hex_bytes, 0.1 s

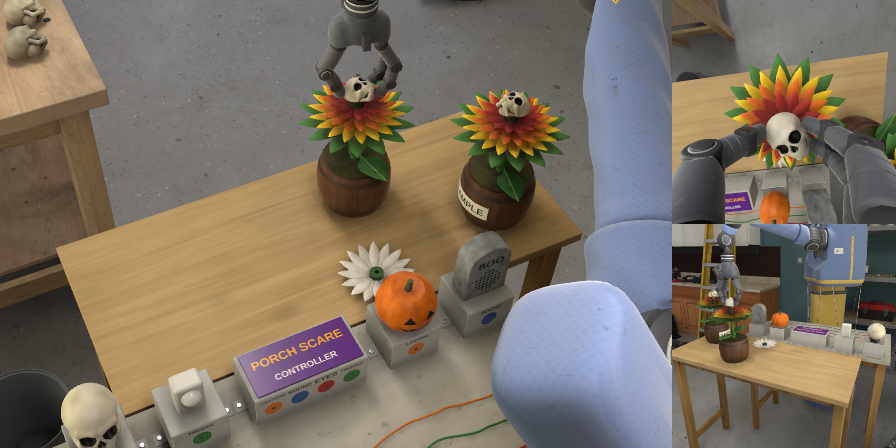R 65 1197 1374, 0 100 1, 97 0 26, 48, tips 0 -33 177, 15 31 178, -15 43 178. Base. Camera 1499, 2 76 65, 100 -2 0

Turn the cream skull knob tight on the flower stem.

8067F58017FB7FEA4DC8D800800800800800800800800800800800800
